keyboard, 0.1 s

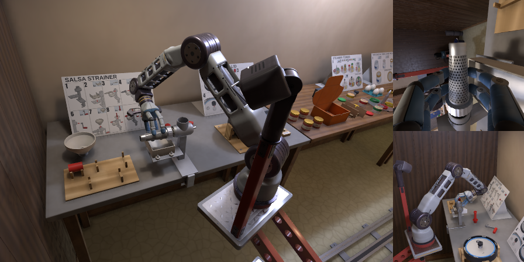R -103 564 766, 42 43 -80, -20 90 38, 28, tips 19 -22 146, 18 22 146, -18 25 146, -18 -25 146. Base. Camera 734, 6 57 82, 99 -10 0

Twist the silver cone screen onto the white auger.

> d3 w2 x14
